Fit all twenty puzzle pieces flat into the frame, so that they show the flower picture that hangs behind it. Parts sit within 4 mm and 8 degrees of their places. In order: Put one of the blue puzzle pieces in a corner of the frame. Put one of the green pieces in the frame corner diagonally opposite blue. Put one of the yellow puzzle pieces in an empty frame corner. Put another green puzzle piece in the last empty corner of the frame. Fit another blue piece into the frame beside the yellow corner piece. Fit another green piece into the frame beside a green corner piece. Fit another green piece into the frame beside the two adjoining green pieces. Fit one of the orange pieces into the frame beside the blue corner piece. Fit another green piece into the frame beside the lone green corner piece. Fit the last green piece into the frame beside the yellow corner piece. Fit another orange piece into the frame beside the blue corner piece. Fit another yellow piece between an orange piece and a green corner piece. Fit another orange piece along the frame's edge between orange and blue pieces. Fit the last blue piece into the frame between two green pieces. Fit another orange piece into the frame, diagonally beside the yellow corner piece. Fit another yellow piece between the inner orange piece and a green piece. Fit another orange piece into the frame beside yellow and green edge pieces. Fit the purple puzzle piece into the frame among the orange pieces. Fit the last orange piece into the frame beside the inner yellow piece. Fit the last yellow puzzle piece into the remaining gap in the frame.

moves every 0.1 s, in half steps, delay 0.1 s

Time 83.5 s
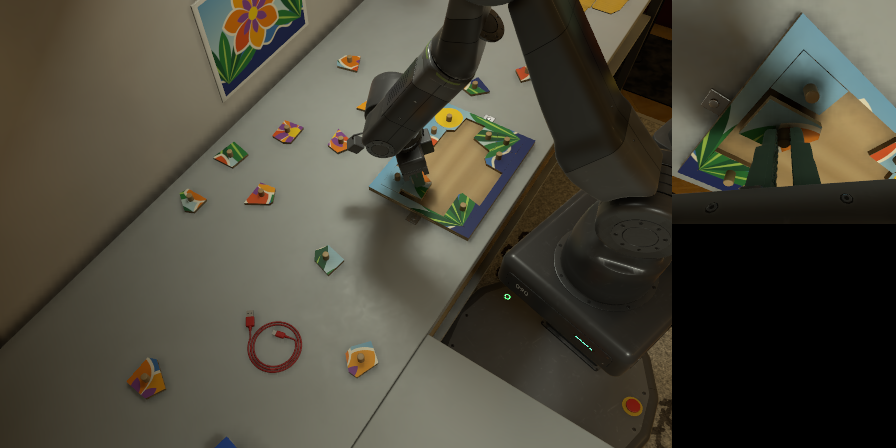C556 R524724426524597504483500599011e536585395

hold
hold
R499502498
hold
R500502497
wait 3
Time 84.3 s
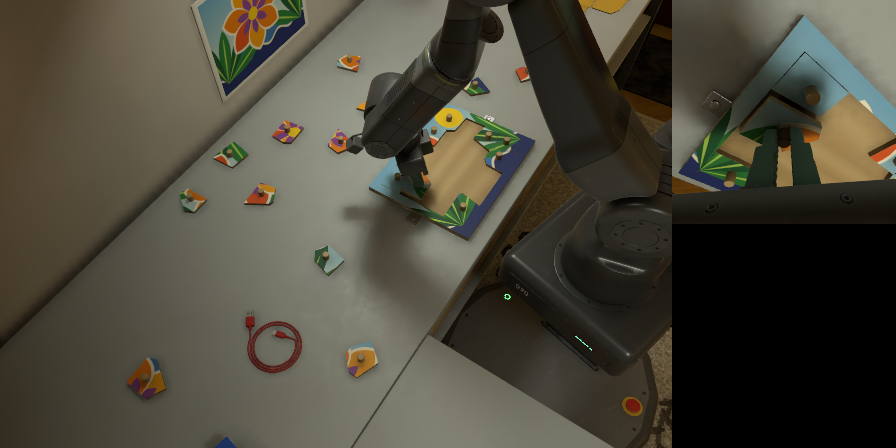C556 R524724426524597504483500599011e536585395

R502506499
R503510500
R503514500
R500514500
R499512498
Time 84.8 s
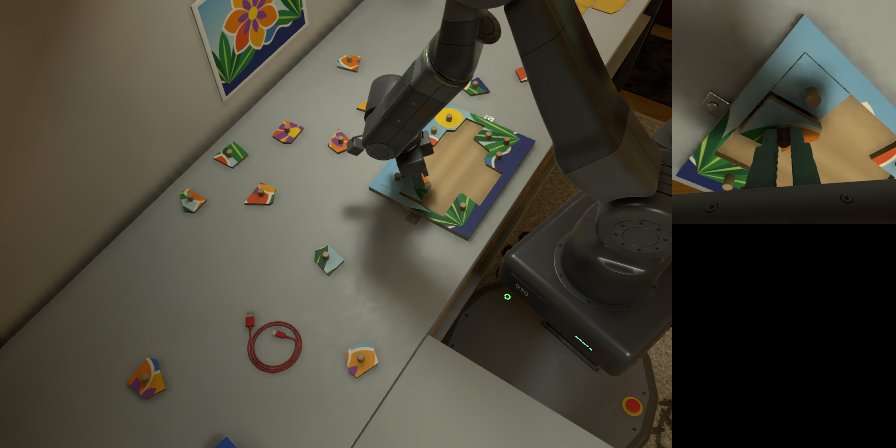C556 R524726426524597504483500599011e535586396

R498508497
R499508498
hold
R502504499
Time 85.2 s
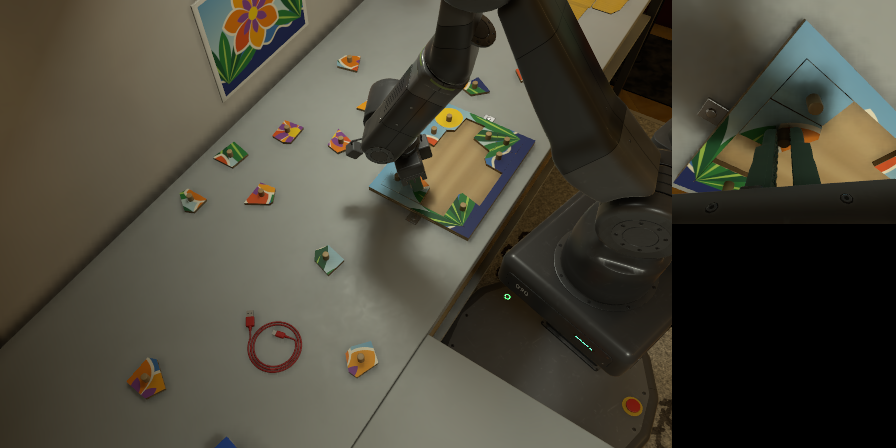C556 R523728426524597504483500599011e533587396

R502504499
hold
hold
R502502499
hold
hold
hold
R502502499500500500513
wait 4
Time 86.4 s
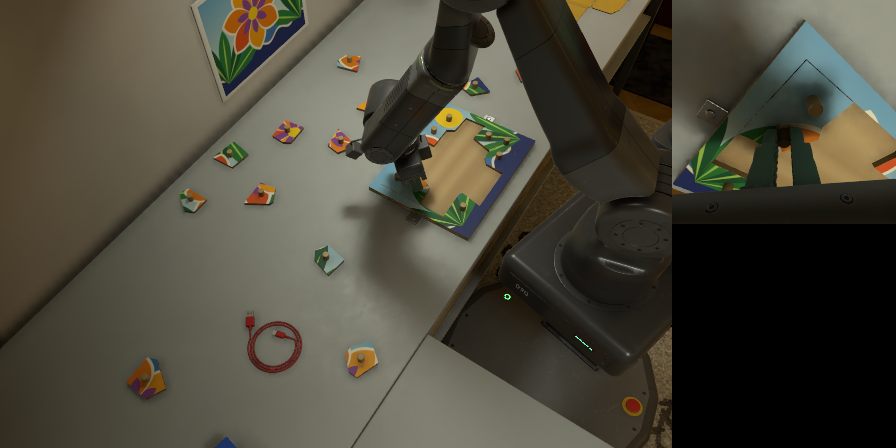C556 R523728426524597504483500599012e533587396

hold
R502498499
R502490499
R503482500
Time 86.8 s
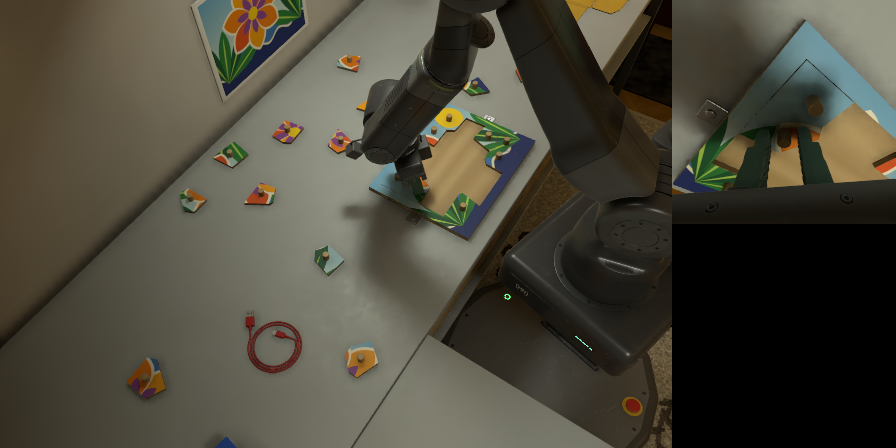C556 R523728426524597504483500599024e533587396

R505472504
R509466515500500503500
R520472535501500504500
R532482558499500506500
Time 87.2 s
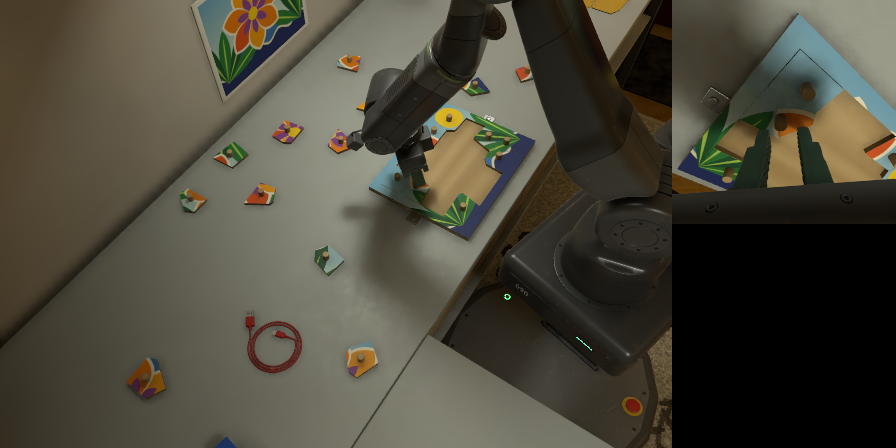C556 R524722427523597504483500599024e538583395

R545492581499500508500
R555498597499500511500
R561502605499500511500
R562502609500500510500
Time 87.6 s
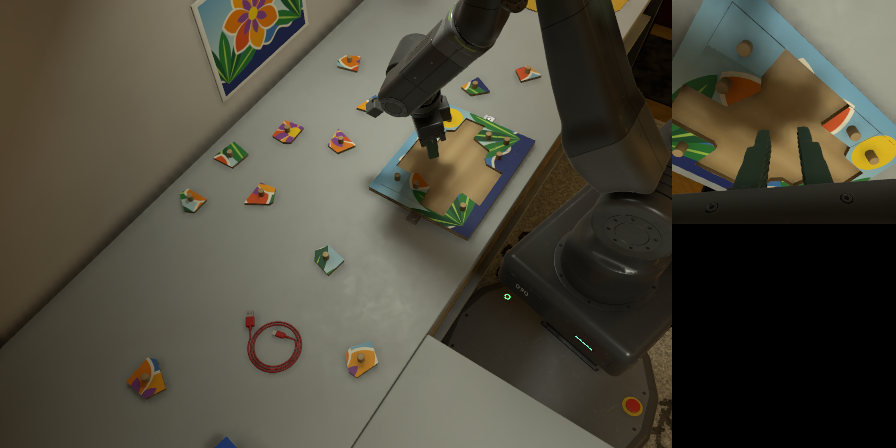C556 R533719444517598503484500599024e547581405

R560502610500500510500
R560502610500500510500
R560502610499500511500
R559502609499500511500
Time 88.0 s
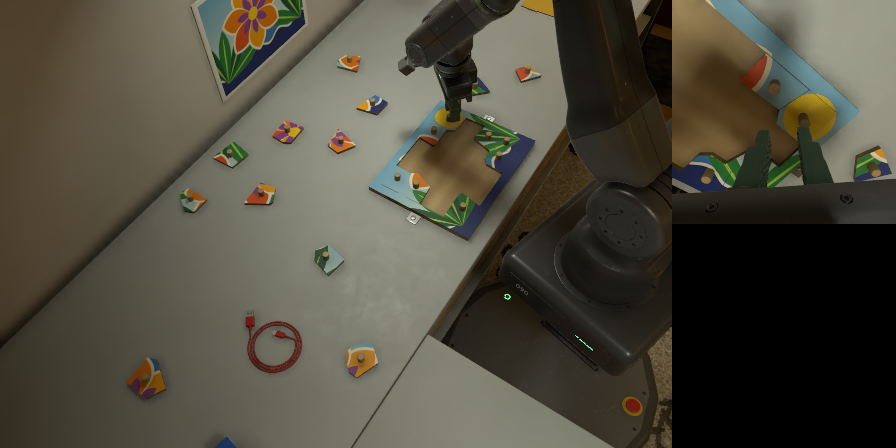C556 R546719467509600501484500599024e556584420

R557504600499500508500
R549506586501500507500
R535510564502500506500
R522516541501500504500
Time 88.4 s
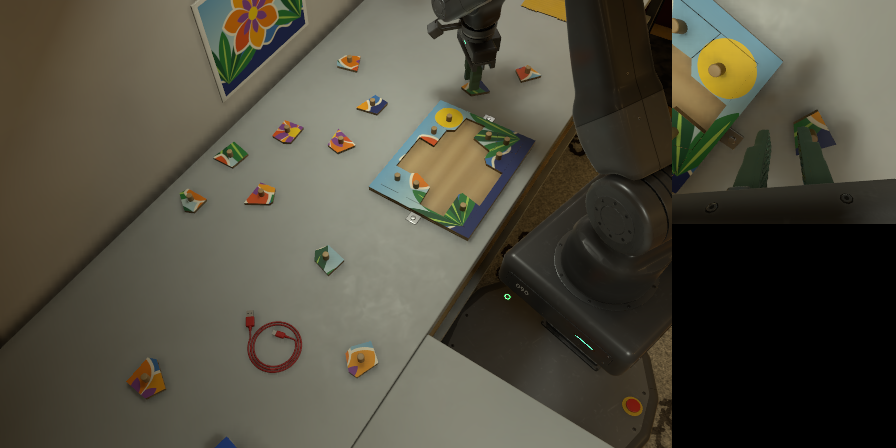C556 R558720489502600500484500599024e566589433

R510516520
R505512506
hold
R500502497
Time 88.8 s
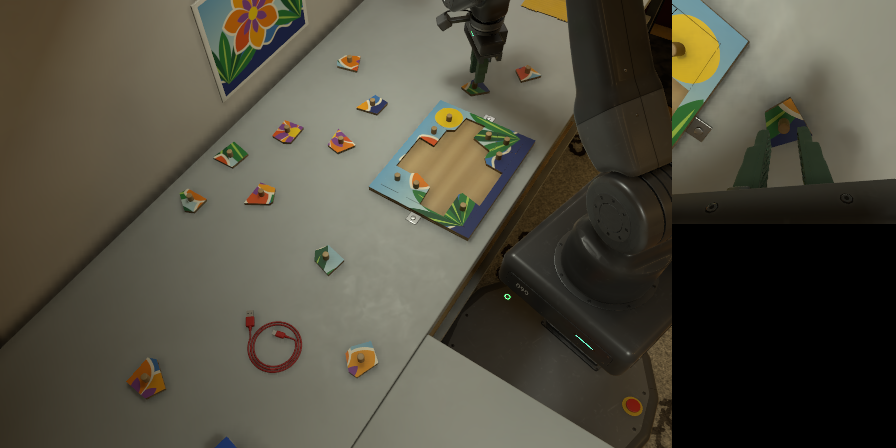C556 R561723495500600500484500599024e567592438

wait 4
R498500497
hold
R499502496
hold
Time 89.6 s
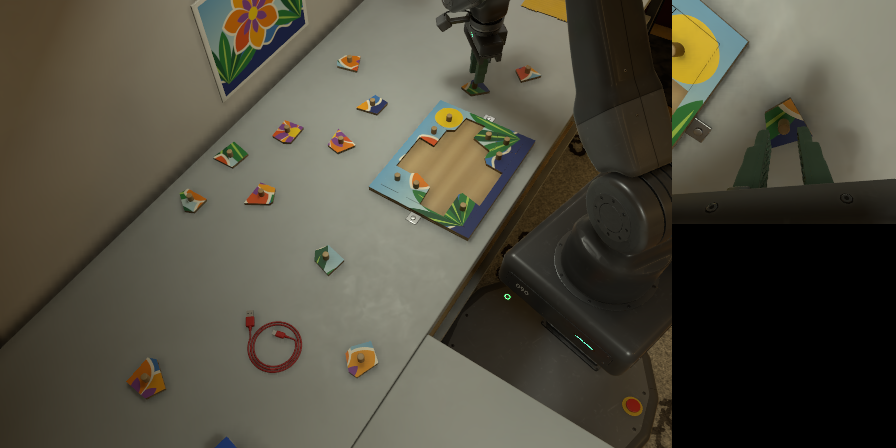C556 R561723495500600500484500599024e567592438

hold
R499510498
R499520498
R499528498
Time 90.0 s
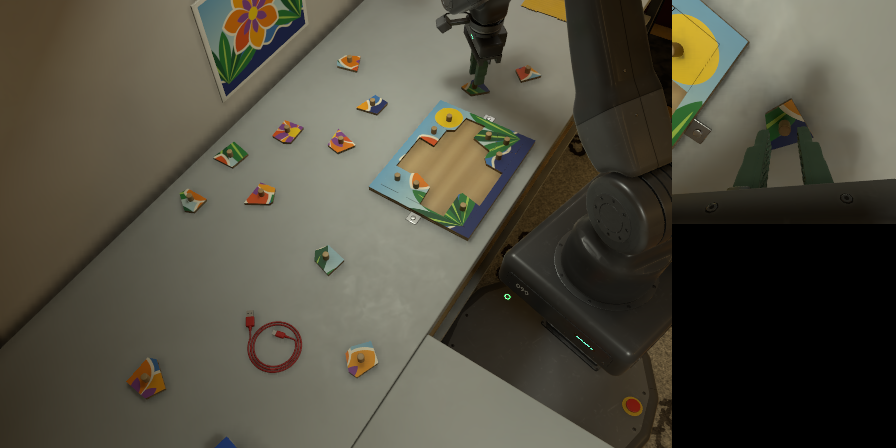C556 R561724495500600500484500599024e567593438

R500528497
R500522497
R500516497
hold
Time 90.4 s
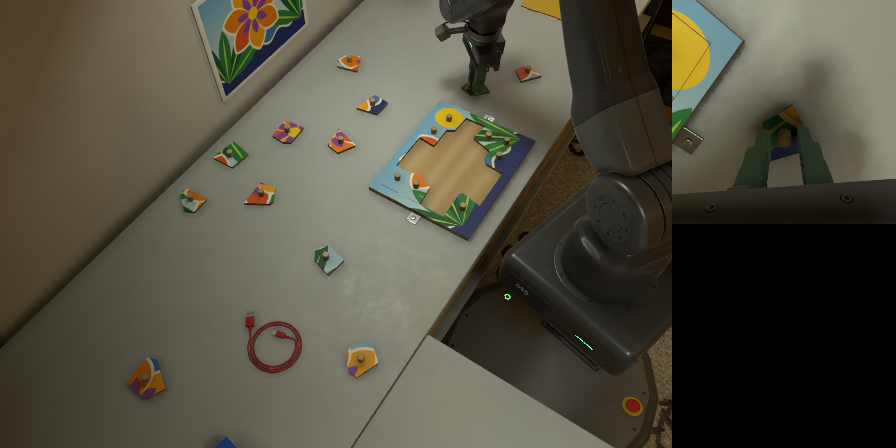C556 R561729495500600500484500599024e566596441

hold
R499500498500500500476
hold
hold
hold
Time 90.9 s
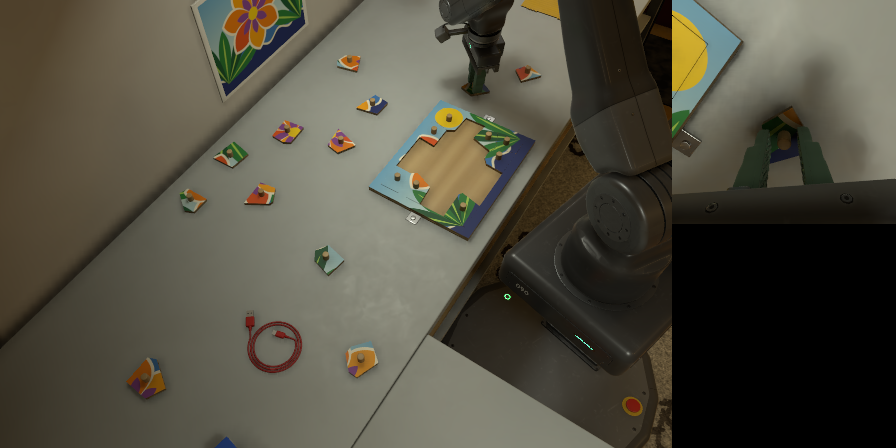C556 R561730495500600500484500599024e566596442

hold
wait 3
R500490497
R500478497
R499464493500502500500
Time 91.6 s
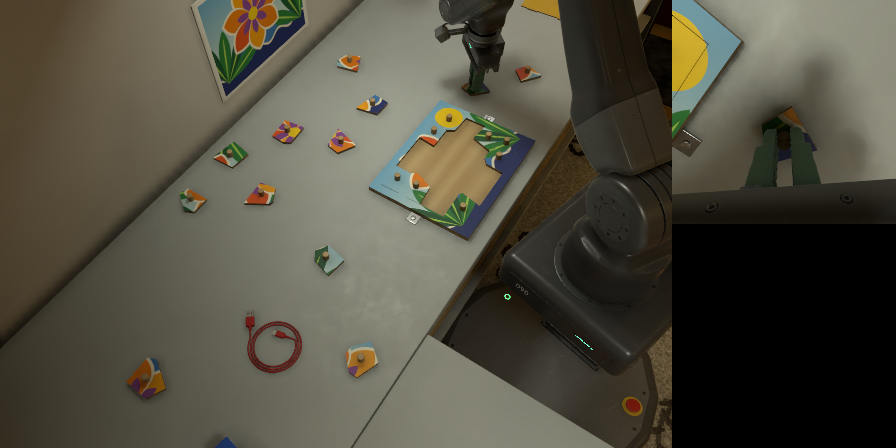C556 R561729495500600500484500599011e566596441

R499456486500504500500
R496456465500512500500
R493464445500520500500
R490480422500530500500
